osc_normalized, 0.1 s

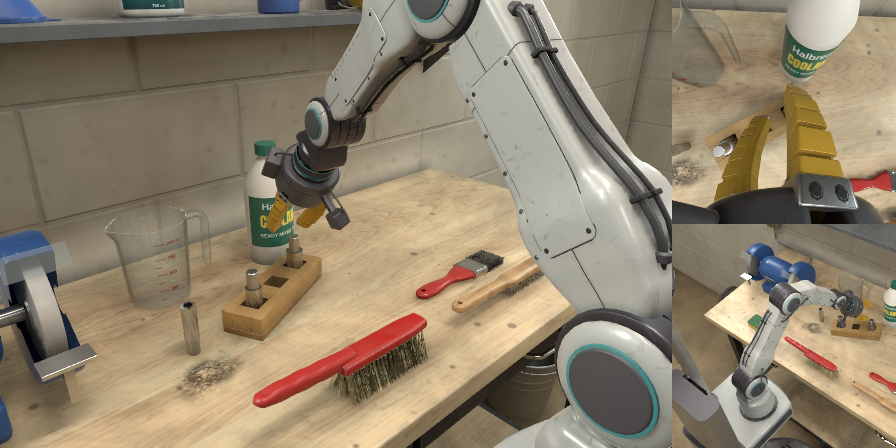R 644 -93 142, 63 -10 -77, 16 -95 25, 38. Camera -26 385 480, 69 -61 -40, -66 -75 -1

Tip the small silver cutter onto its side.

[-0.054, 0.137, -0.004, 0.100, 0.048, -0.068, 0.11]
